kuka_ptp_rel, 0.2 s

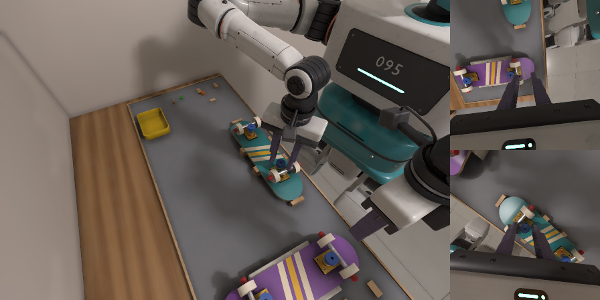R joints 103 25 -98 125 -81 81 -106, 311 -58 92, 0 0 -100, 41 -91 0, 37. L joints 101 47 -79 124 107 -102 -19, 345 173 183, 0 0 -100, -99 14 0, 30. Torso joints 305. Base. Camera 621 144 588, -33 -51 -79, -82 57 -2

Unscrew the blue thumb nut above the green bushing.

; hold
